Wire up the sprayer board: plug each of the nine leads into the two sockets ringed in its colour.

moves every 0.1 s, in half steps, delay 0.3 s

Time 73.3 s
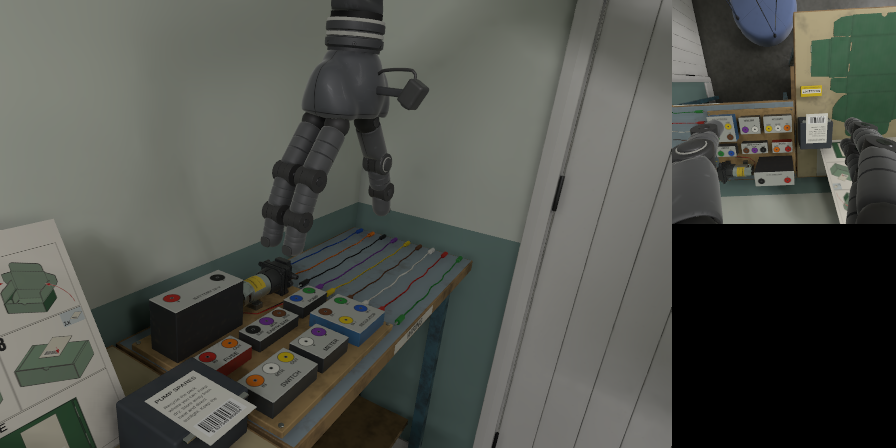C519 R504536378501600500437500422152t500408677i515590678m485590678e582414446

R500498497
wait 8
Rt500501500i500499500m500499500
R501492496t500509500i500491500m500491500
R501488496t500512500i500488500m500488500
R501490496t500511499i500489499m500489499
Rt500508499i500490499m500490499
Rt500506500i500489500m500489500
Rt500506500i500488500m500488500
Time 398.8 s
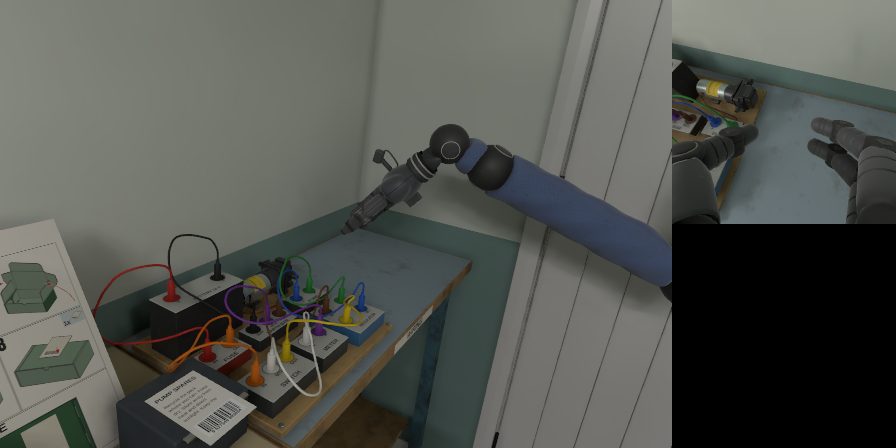C519 R517576490438575524536500593064t500456670i515543672m485542672e674573443

R500496496
R500496496
hold
hold
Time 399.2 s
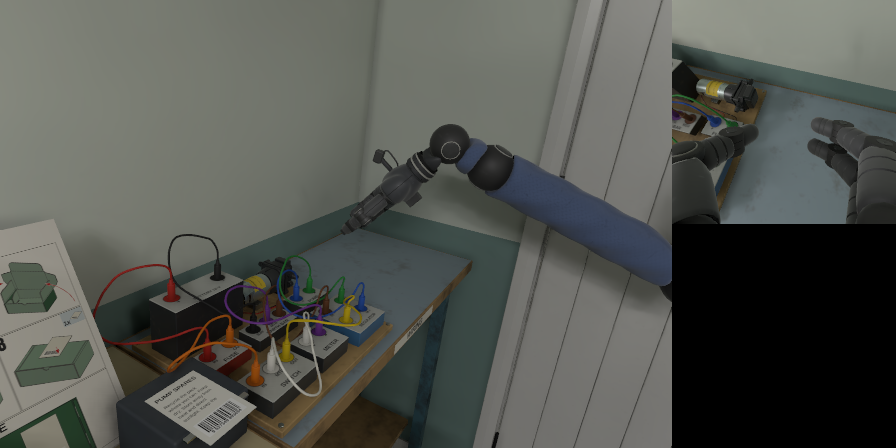C519 R517576490438575524536500593064t500456670i515543672m485542672e675573443

hold
hold
hold
hold
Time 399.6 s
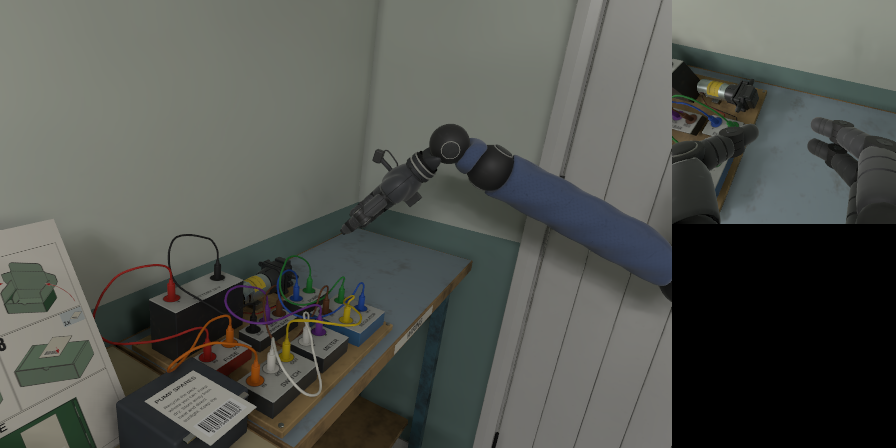C519 R517576490438575524536500593064t500456670i515543672m485542672e674573443

hold
hold
hold
hold
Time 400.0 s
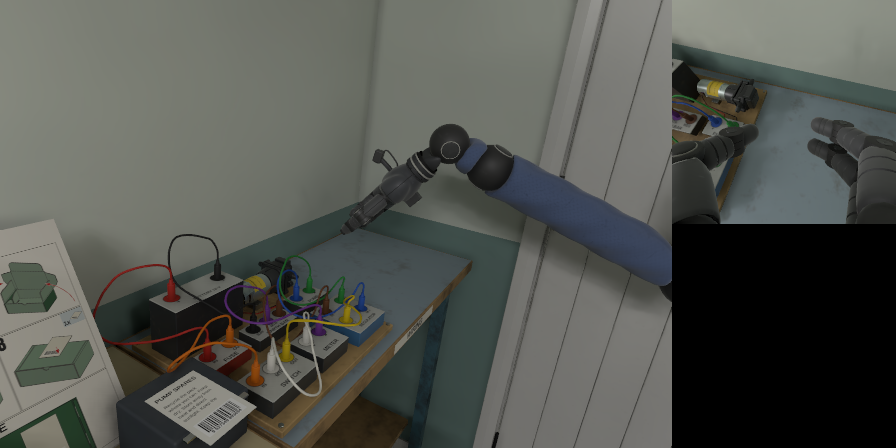C519 R517576490438575524536500593064t500456670i515543672m485542672e674573443

done
